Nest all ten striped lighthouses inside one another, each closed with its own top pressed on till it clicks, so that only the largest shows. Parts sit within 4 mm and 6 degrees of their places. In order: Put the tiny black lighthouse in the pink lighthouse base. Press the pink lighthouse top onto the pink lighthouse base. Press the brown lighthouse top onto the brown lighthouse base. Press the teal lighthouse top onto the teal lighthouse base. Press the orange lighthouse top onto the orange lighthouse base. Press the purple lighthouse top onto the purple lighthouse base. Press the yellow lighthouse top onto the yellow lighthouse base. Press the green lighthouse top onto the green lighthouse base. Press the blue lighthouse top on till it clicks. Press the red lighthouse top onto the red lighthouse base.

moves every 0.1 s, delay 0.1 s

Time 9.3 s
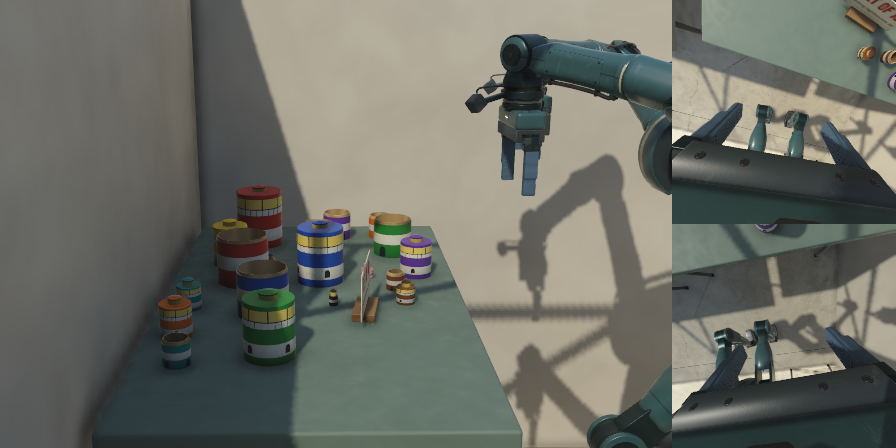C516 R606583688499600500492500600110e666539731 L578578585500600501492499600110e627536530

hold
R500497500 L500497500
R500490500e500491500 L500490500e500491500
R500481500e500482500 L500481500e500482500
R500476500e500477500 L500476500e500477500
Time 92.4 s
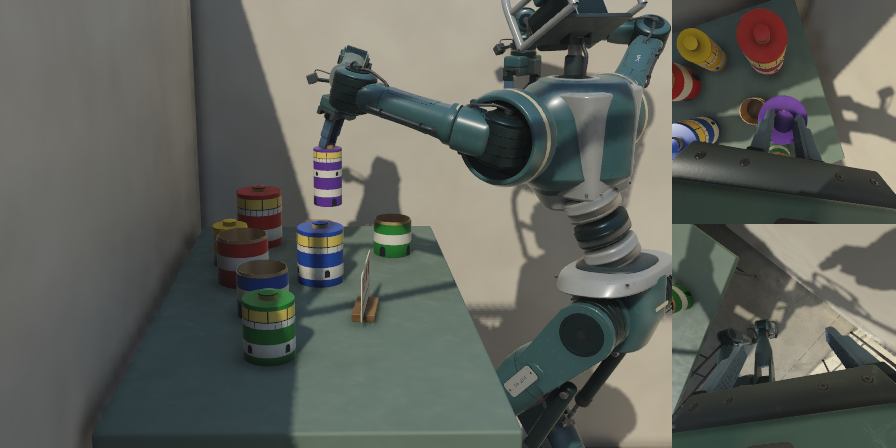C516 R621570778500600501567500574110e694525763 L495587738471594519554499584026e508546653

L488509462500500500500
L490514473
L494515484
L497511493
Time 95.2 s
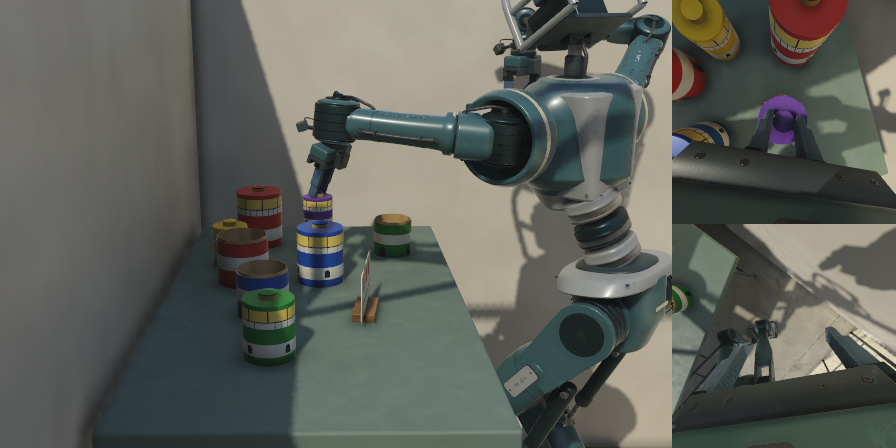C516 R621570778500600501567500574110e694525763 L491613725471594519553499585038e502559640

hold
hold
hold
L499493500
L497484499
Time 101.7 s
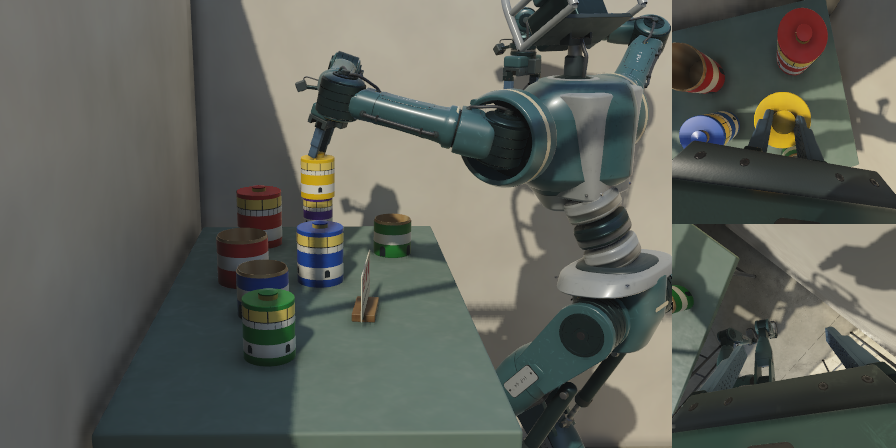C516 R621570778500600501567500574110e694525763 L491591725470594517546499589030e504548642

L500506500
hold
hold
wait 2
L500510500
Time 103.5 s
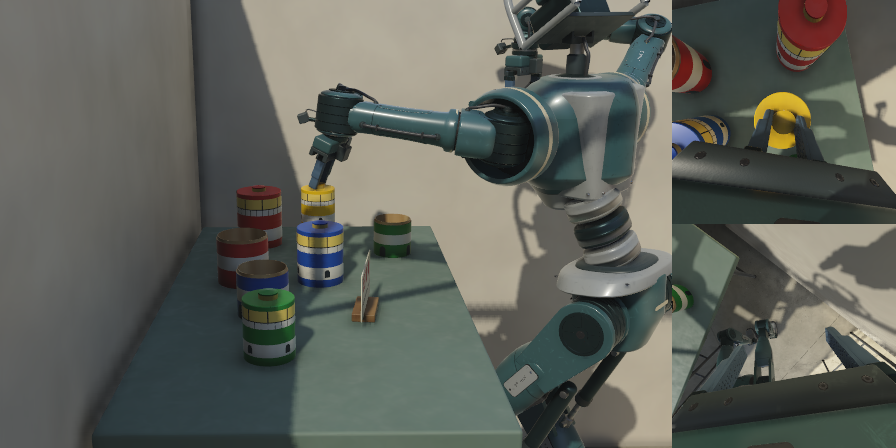C516 R622570777500600501567500574110e694525763 L491609725467593518546499589030e503555641

L500503499
L500497499
L500493499
L500492500
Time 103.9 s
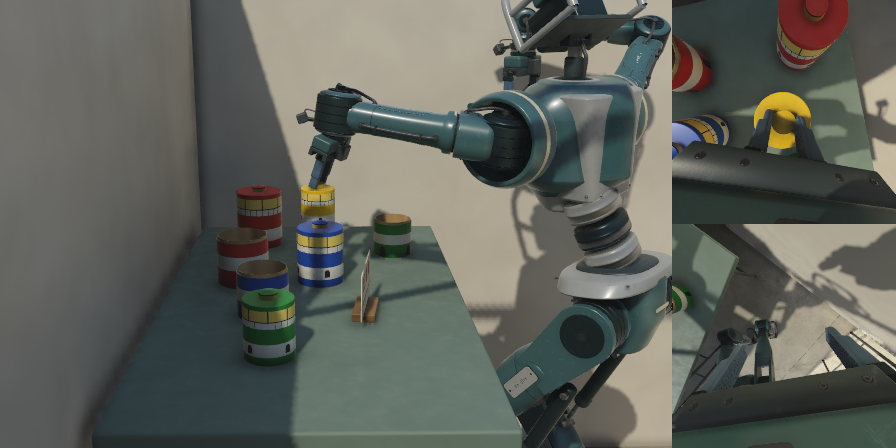C516 R621570778500600501567500574110e694526763 L491608725470594517546499589030e503555641

hold
hold
hold
L501492500
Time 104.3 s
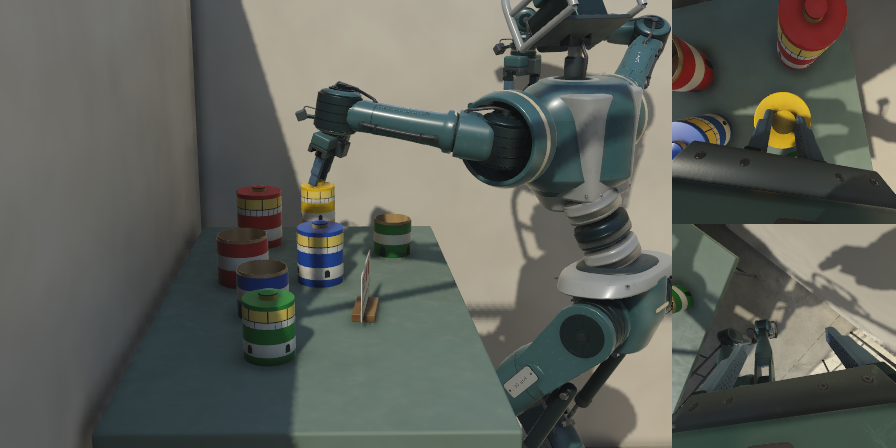C516 R621570778500600501567500574110e694526763 L491607725470594517546499589030e503554641

L503483500
L511470501
L520460501
L530456501
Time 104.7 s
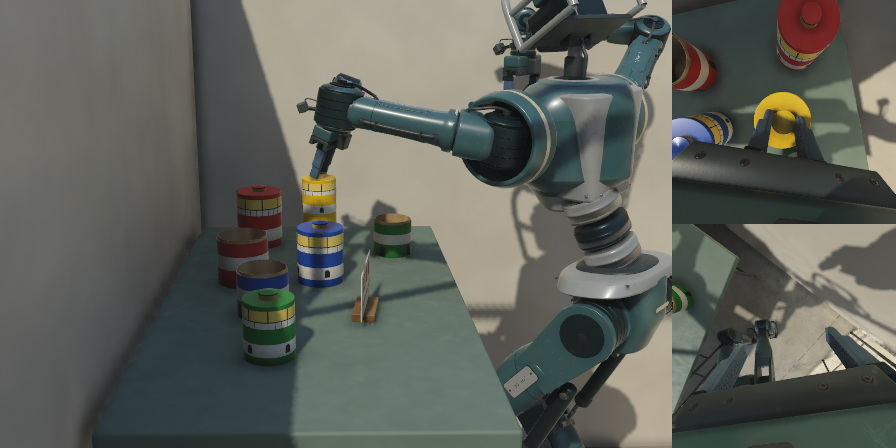C516 R621570778500600501567500574110e694526763 L494598725470594517546499589030e504549642

L538458501
L544464500501500501500
L549470500
L553481501
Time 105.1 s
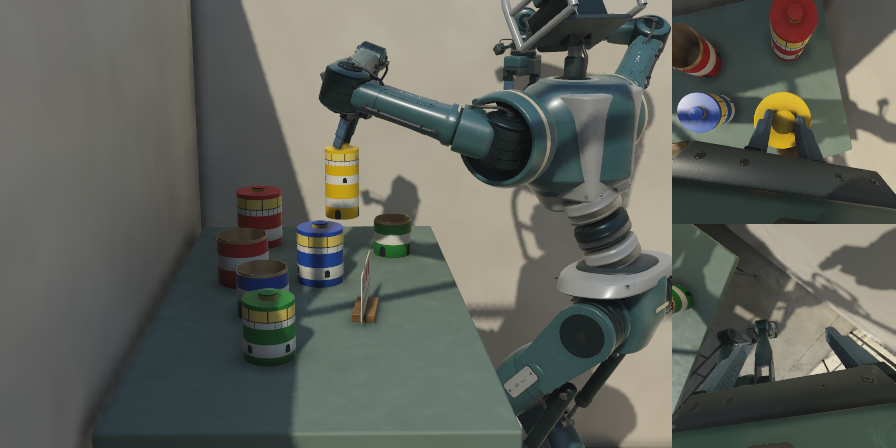C516 R621570778500600501567500574110e694526763 L510582725469593517546499589030e508540645

L554492502
L548504503
L537513504
L522515503
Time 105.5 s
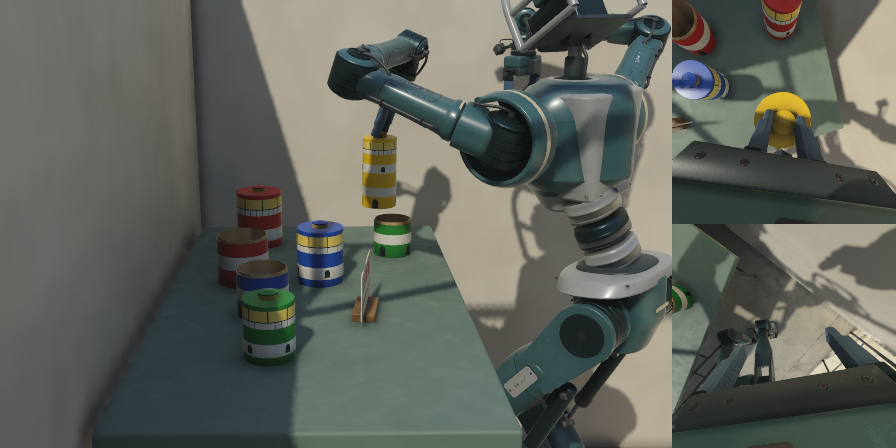C516 R621570778500600501567500574110e694526763 L532580726469593517546499589030e512538653

L510513501e501501506
L503507500e500499501
hold
hold
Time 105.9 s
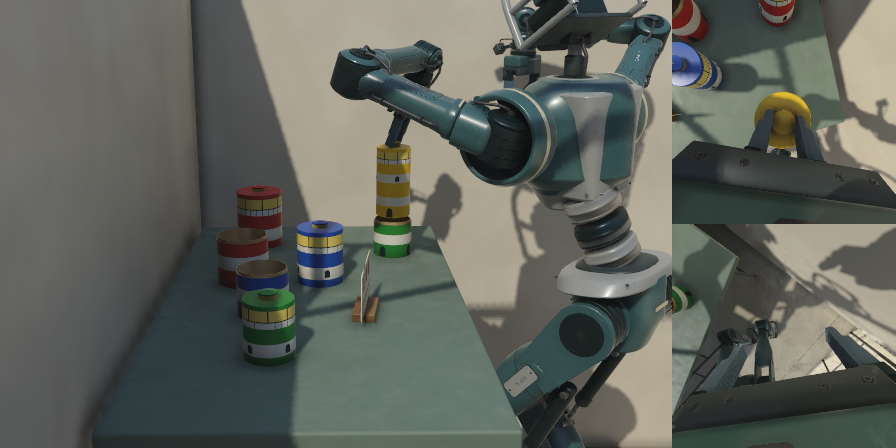C516 R621570778500600501567500574110e694525763 L536585726469593517546499589030e512538655

hold
hold
hold
L500502499
L500505499
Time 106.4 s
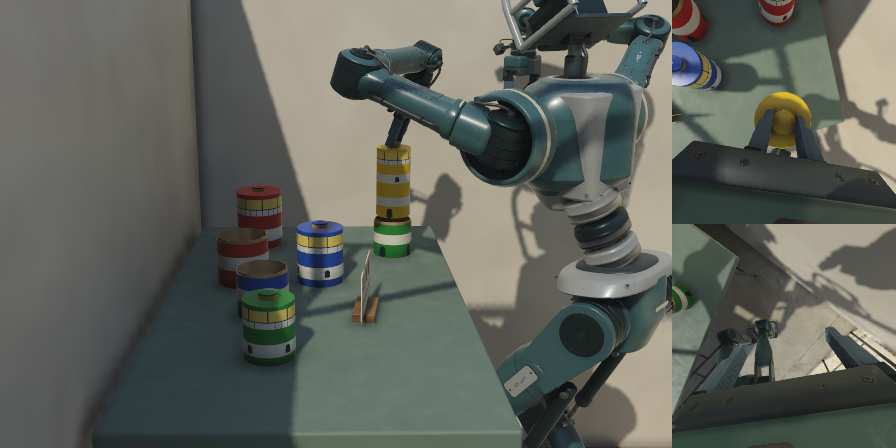C516 R621570778500600501567500574110e694525763 L536585726469593517546499589030e512538655

L500509499
L500510500
L500507500
hold
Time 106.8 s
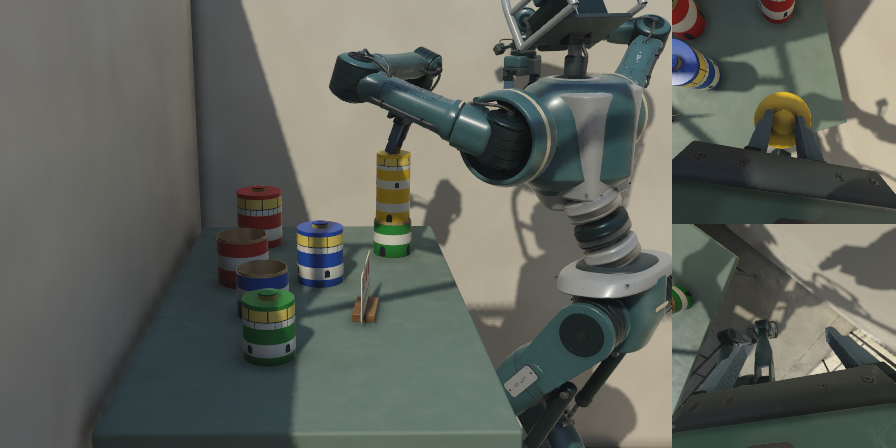C516 R621570778500600501567500574110e694525763 L536589726469593517546499589030e511540655

hold
hold
L500510500
L500521500
L500526500
